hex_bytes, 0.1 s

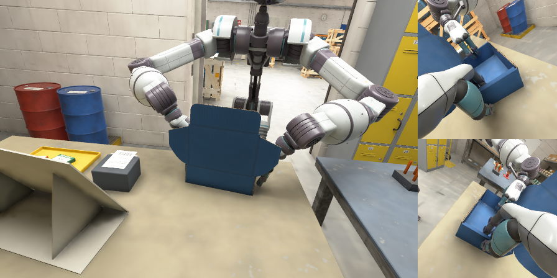R -30 431 722, 1 100 -1, 97 -1 -24, 3, tips 22 41 153, 33 65 154, 6 66 153. L 186 468 643, -2 100 0, 97 2 -24, 25, tips 22 -36 153, 30 -81 154, 6 -81 155. Base. Camera 498, 3 44 90, 100 -6 0

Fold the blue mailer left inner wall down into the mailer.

800800800800800800FFF8008008008008008008008008007FA7FC7FC83680E7FEF1780779F7E47FA83D7ED8008207F3800800800
